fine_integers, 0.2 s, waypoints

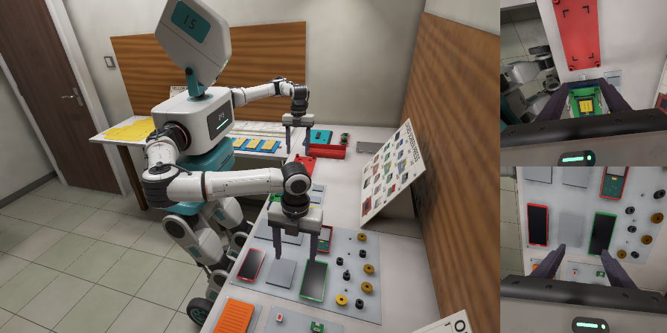R 515 -380 915, -1 0 -100, 100 0 -1, 81. L 403 185 941, 1 -15 -99, 100 1 0, 70. Base. Camera 632 -896 1516, -34 80 -50, 93 35 -9
51457,-38010,91512,-22109,-22158,83,8102,40349,18511,94058,21383,21488,-1514,7013,0,0,0

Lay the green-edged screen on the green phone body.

54909,-40332,90012,-22305,-22154,41,8102,40658,22750,90748,21055,21350,-1992,11013,9,10,1
